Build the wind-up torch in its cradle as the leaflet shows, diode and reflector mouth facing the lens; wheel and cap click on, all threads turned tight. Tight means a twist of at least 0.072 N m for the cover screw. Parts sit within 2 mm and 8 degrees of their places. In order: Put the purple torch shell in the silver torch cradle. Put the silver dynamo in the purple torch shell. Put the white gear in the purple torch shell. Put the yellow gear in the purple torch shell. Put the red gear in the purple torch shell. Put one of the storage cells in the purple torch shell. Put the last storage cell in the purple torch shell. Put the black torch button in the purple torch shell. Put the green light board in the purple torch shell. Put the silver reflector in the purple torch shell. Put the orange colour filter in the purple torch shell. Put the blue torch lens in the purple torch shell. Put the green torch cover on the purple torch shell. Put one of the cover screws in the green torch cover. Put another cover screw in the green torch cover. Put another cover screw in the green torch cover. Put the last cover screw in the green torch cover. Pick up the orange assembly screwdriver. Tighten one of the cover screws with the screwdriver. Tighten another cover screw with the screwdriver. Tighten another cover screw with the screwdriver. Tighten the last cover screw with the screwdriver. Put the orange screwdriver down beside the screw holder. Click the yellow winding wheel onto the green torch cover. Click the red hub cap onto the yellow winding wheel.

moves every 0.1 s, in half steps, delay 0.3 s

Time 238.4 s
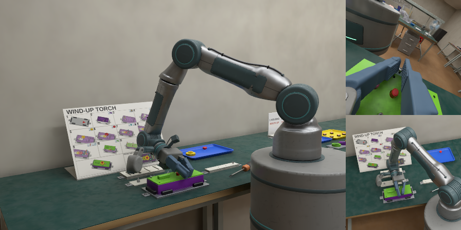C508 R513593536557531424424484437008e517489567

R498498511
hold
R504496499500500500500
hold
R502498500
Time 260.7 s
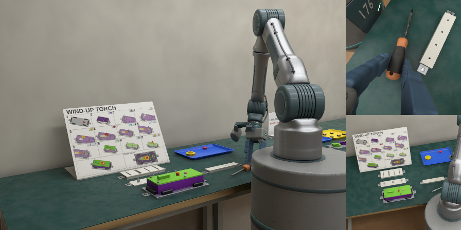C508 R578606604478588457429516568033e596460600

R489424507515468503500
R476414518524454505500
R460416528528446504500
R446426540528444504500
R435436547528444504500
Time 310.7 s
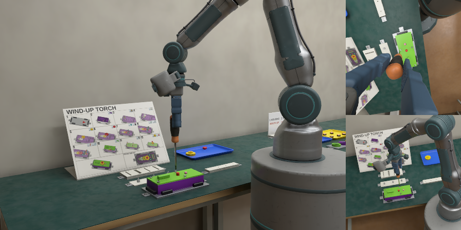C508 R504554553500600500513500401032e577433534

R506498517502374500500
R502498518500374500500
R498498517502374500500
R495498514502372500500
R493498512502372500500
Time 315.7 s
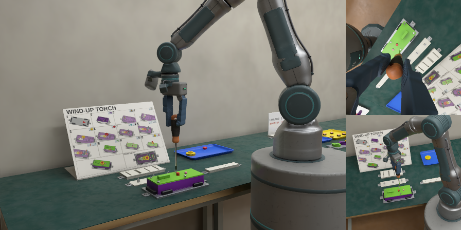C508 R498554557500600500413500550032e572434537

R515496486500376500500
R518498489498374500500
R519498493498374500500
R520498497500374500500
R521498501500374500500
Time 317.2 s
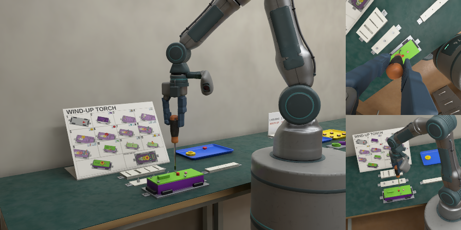C508 R506555557499600500595501468032e579433535

R490498511502374500500
R489498507502382501500
R494498501500424502500
R500498500500468502500
hold
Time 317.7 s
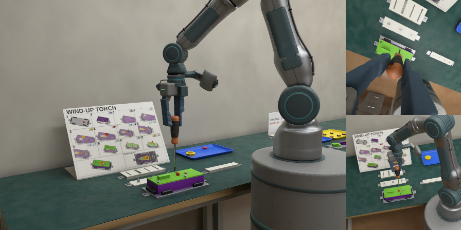C508 R503555561500600500570500571032e576433537

hold
R510482498500500500500
R517470494
R523476492
R523494492500498500500
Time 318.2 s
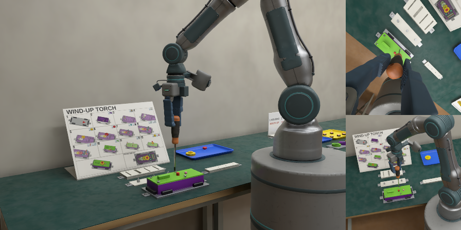C508 R503555561499600500551500586032e575434537

R514504497
R506500499
hold
hold
hold
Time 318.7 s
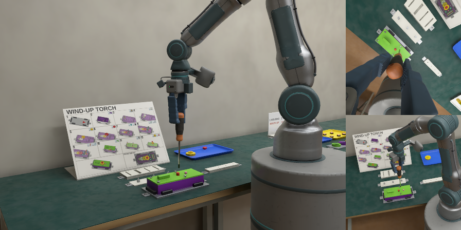C508 R506552559500600500550500587032e580432535

R497502503
R491506504
R487510507
R487510507
R493508504
R498506500
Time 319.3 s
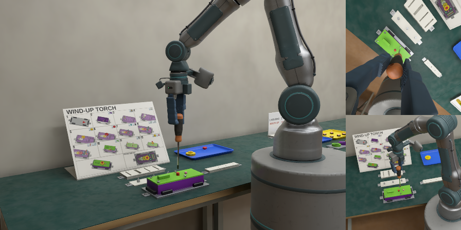C508 R505553560500600500550500587032e579433536

R504506499
R504506499
R504506499
hold
hold
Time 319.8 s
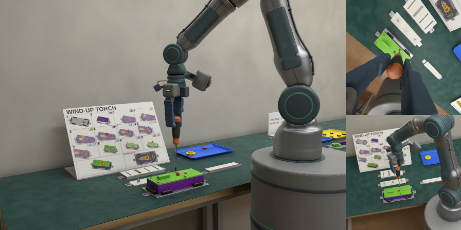C508 R503555561499600500550500587032e576434537

R502498500
R502492500
R503492497
R505496495
R505504495
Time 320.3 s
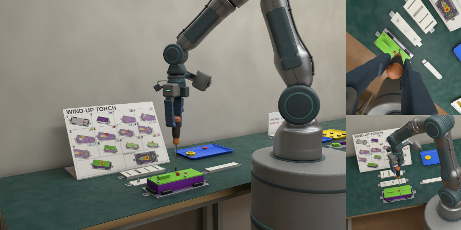C508 R503555561500600500550500587032e575434537

R504508499
R504508499
hold
hold
R502498500
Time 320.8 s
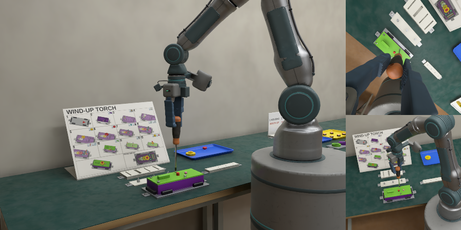C508 R503555561499600501550500587032e576433537

R502494501
R504492499
R505496495
R505502495
R503508497
R502510500
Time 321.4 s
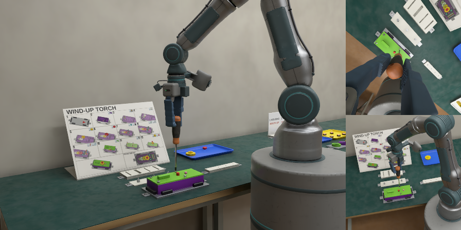C508 R503555561500600500550500587032e576433537

hold
hold
hold
R504502499
R502494500
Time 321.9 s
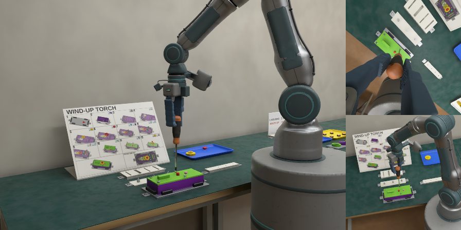C508 R504555560500600500550500587032e576433537

hold
R500496502
R502502501
R502508501
hold
hold
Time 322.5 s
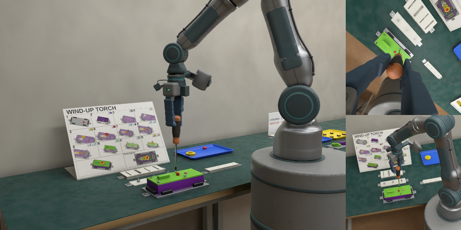C508 R503555561500600500550500587032e576433537

hold
hold
R509502494500550500500
R516502488500600500500
R517502484498626500500
R512502483498626500500
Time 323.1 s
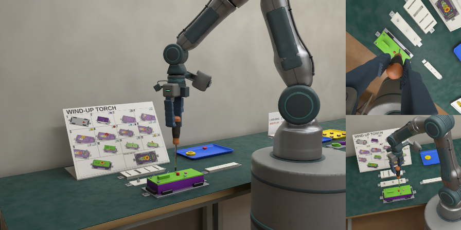C508 R503555561500600500552500586032e576434537

R508500482496628501500
R504500481496628501500
R499500480496628501500
R493500481498626500500
R490502484499626502500
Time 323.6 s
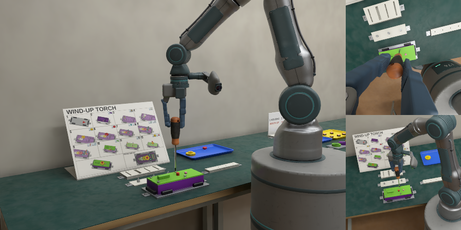C508 R506556557500600501600500493032e578433535

R487502487499626502500
R486502491499628504500
R482502494499628504500
R484502500501628504500
R483502504501626504500
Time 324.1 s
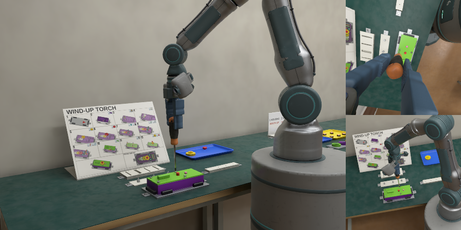C508 R504556553502600501537500407032e576433535

R485502508501626504500
R486502512503628503500
R489502515502628501500
R494502518502626501500
R499502521502626501500
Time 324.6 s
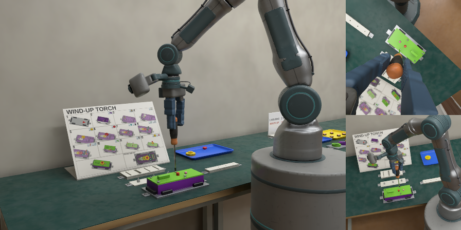C508 R499556553501600499433500426032e572434535

R503502522502628501500
R507502519502628500500
R508502517502620500500
R508502508502578500500
hold
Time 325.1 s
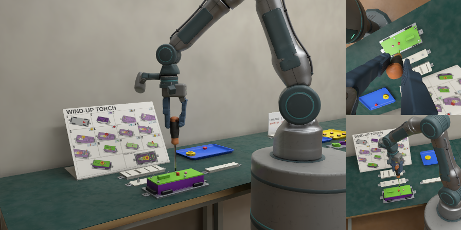C508 R497556558500600498404500529032e571435537

R504502499501504498500
hold
hold
R504492499
R503484497502492500500
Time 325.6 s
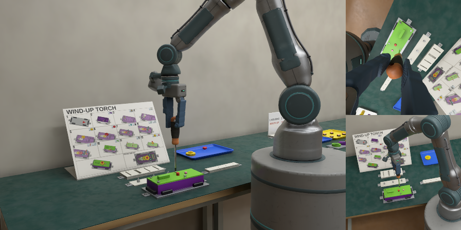C508 R498556559500600499427500568032e571435537

R500482490502450500500
R500490482500404500500
R501496479500378500500
R505498480498376500500
R510498481498376500500
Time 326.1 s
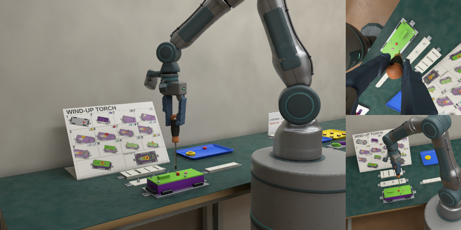C508 R497554558500600500413500550032e572434537

R515498484498374500500
R518498488500374500500
R520496489500374500500
R521498493500374500500
R520498499500374498500
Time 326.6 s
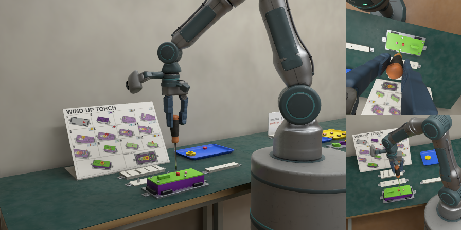C508 R499554553500600500417500445032e574434535

R522498505500374498500
R520498507500374498500
R519498510500374500500
R516498515502374500500
R512498518501374498500
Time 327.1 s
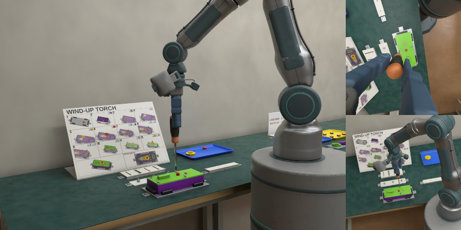C508 R504554553500600500513500401032e577433534

R509498518501374498500
R503498520501374498500
R498498519502374500500
R496498517500372500500
R493498514500372500500
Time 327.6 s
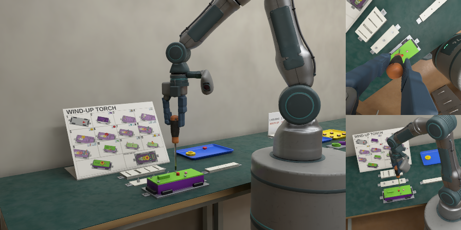C508 R506554557500600500595500468032e579433535

R491498513502374500500
R490498509502382501500
R495498503502424501500
R500496500500468502500
R502496500
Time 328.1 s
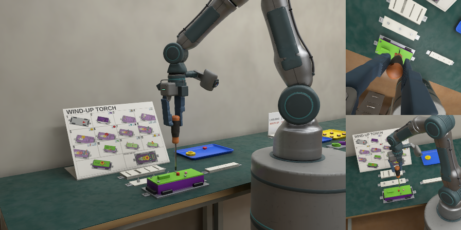C508 R504555561501600500570499572032e576433537

hold
hold
R504502499500502500500
R504506499500504500500
R506508499500512500500
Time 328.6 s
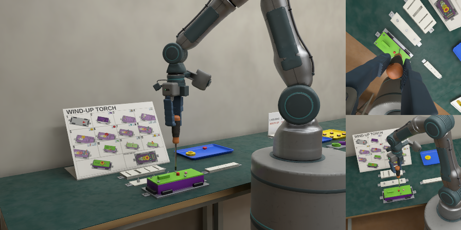C508 R503555561500600500551500586032e576433537

R508504498498526500500
R513504493500562500500
R517504486500600500500
R516502482500620500500
R512502481498624500500
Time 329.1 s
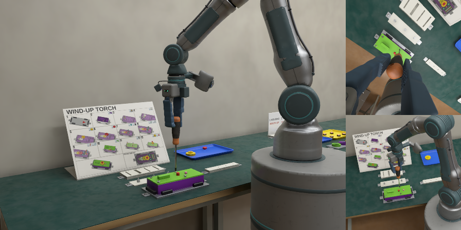C508 R504556561500600500562500578032e575434537

R505502480496624501500
R504502481496624501500
R497502480497624503500
R493502481497624503500
R490502484499624502500
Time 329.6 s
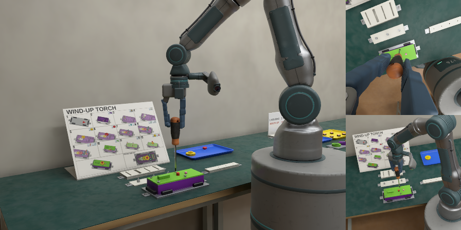C508 R506556557500600502599500485032e578433535

R487502487499626502500
R486502491499626504500
R485502496499624504500
R484502500501624504500
R482502502501624504500
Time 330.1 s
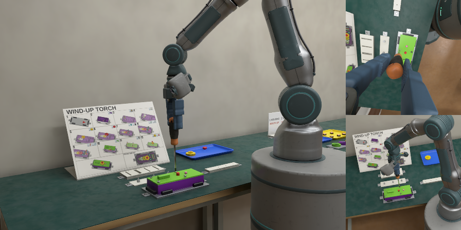C508 R503556553502600501532500405032e576433535

R485504508501626504500
R486504512501626504500
R491504514502624501500
R494504516502624501500
R498504519502624501500
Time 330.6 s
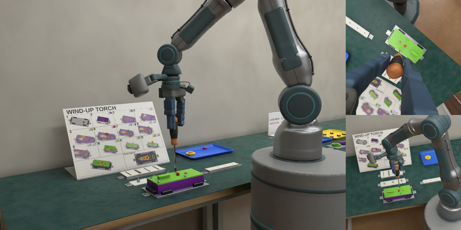C508 R499556553501600499430500429032e572434535

R503504520502626501500
R507504519502626500500
R508504515502616500500
R508504508502576500500
hold
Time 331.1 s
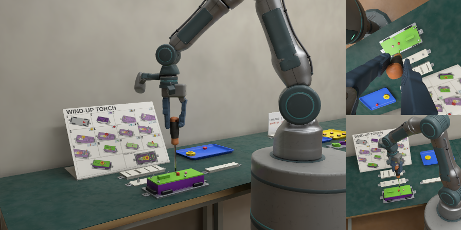C508 R497556557500600499404500530032e571435537

hold
hold
R504492499
R503484497500492500500
R502484489500452500500
R500490482500406500500
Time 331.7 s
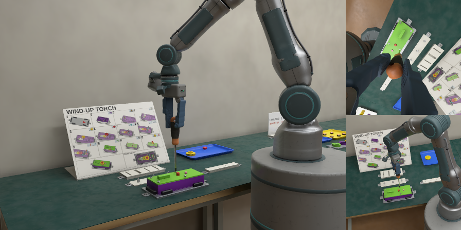C508 R498556559500600500426500568032e571435537

R501496479500378500500
R505498480500374500500
R510498481500374500500
R515498484498374500500
R518498488498374500500
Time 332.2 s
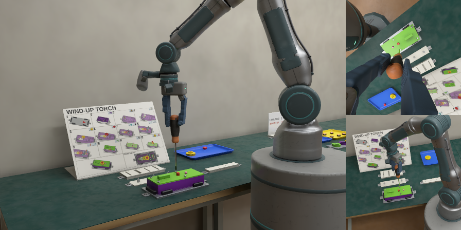C508 R497554556500600500402500519032e572434536

R520498491500374500500
R521496495500374500500
R522496499500374498500
R522498505500374498500
R520498507500374498500
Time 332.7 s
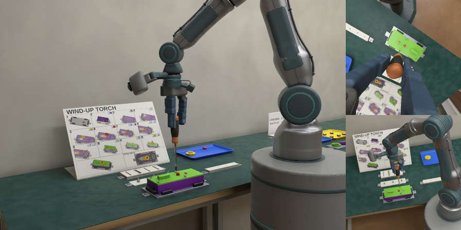C508 R500554553500600500440500420032e575433535

R517498512500374500500
R516498515502374500500
R512498518502374500500
R509498518501374498500
R503498520501374498500
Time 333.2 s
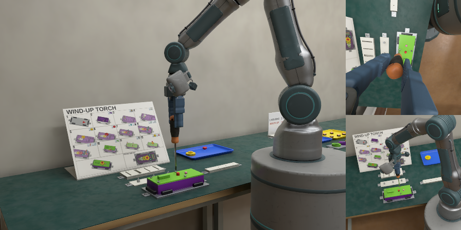C508 R505554554500600500545500411032e578433534

R498498519502374500500
R494498516502374500500
R491498514502374500500
R490498511502374500500
R490498509500382502500
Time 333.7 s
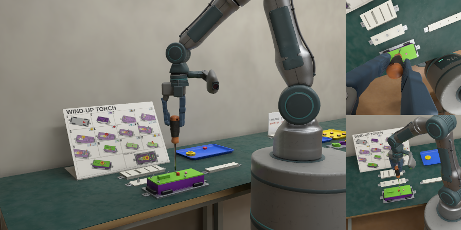C508 R506555558500600500600500502032e578433536

R495498503500422502500
hold
R502496500502494501500
hold
hold
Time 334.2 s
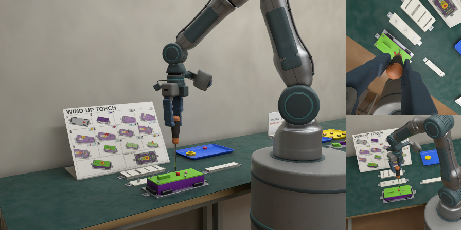C508 R503555561500600500553500585032e575434537

R504502501498502500500
R506508501498504500500
R506508501498512500500
R507504496500526500500
R512504491500562500500
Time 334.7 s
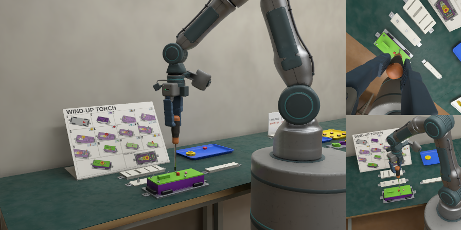C508 R503555561499600500551500586032e576434537

R517504486500600500500
R516502482498620500500
R512504481496624501500
R507504480496624501500
R503502479496624501500
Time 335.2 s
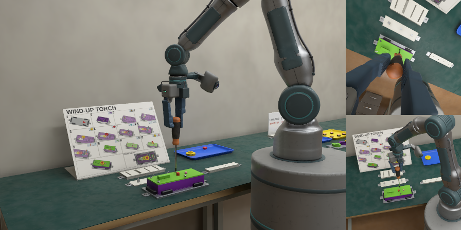C508 R505556560499600501582500558032e577433536

R497502480496624501500
R493502481497624503500
R490504484497624503500
R487504487499624504500
R484504492499624504500
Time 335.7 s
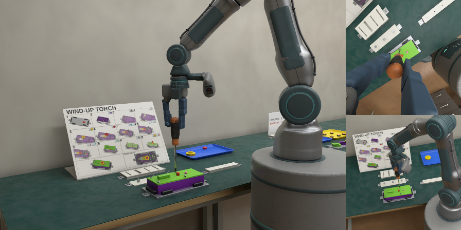C508 R506556555500600501589500454032e578433535

R483504496499624504500
R484504500501626504500
R484504504501626504500
R485504508503624503500
R486504512502624501500
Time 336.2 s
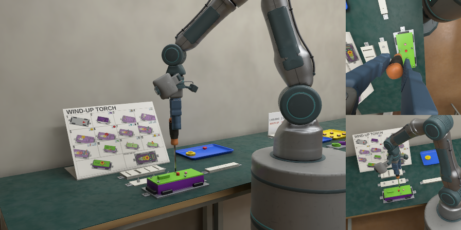C508 R502556552501600500500500400032e575434535

R489504515502624501500
R494504518502626501500
R498504519502626501500
R503504520502624500500
R506504517502624500500
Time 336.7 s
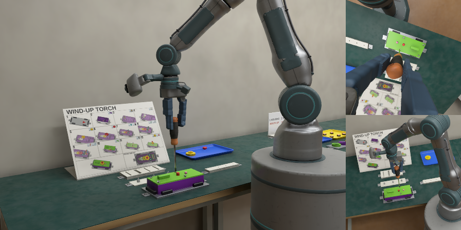C508 R498556554501600499411501454032e571435536

R508504515502616500500
R508504508502576500500
R505504503501532498500
hold
hold
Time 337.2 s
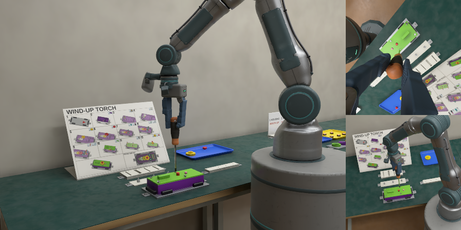C508 R497556559500600499418500557032e571435537

R506494499
R506484499500492500500
R504484491500450500500
R500490482500404500500
R501498477500378500500
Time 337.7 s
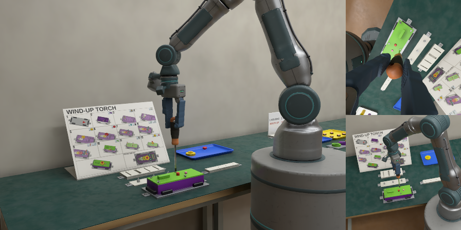C508 R498556559501600500427501568032e571435537

R505498478500374500500
R510496483500374500500
R515496486500374500500
R518498488498374500500
R520498491498374500500
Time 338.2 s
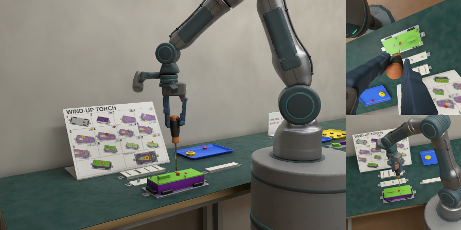C508 R498555555501600501400501497032e572434536

R521498495500374500500
R522498499500374498500
R521498503500374498500
R518498508500374498500
R517498512500374500500
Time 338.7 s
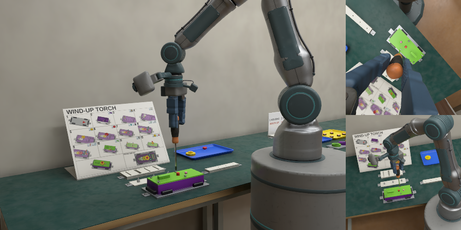C508 R501554553499600501459500409032e576433534

R516498515501374498500
R512498518501374498500
R509498518502374500500
R502498518500374500500
R500498518502374500500
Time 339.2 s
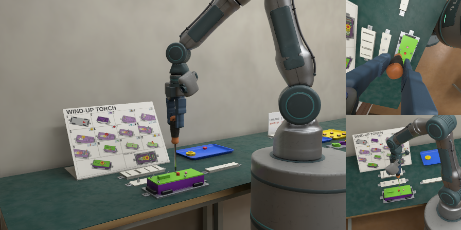C508 R506555555499600500564500423032e579433535

R494498518502374500500
R492498516502374500500
R490498511502374500500
R489498507502380501500
R495498503502422501500
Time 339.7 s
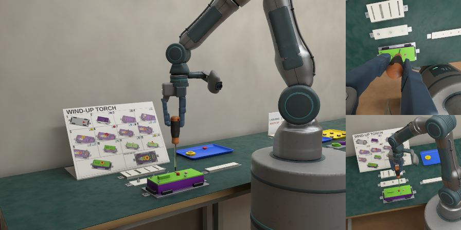C508 R505555559500600499597500524032e577433536

hold
R504496499500496502500
R504496499
R502496500498498500500
R502498500
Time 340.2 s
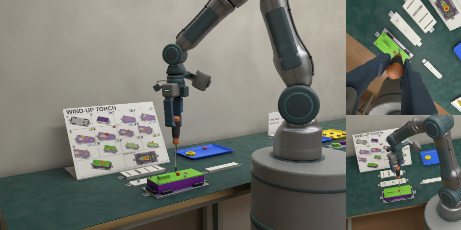C508 R503555561500600500551500586032e575434537

hold
hold
R504500499500502500500
R503506497500506500500
R503506497500512500500
